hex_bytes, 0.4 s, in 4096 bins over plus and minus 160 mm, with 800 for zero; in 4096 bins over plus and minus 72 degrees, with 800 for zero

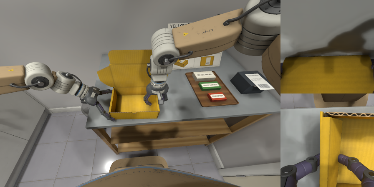R 76 459 298, 4 100 1, -100 4 -2, 21, tips 0 -12 144, 0 25 146. L -129 467 293, 71 71 2, -3 0 100, 126, tips 0 79 143, 0 -79 143. Base. Head -5 52. Camera 1304, 0 79 62, 100 0 0

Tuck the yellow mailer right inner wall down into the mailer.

8097F97F8792803801FFF8008217F48007C37DC7FE800801800800800000800800800800800800800800800800800
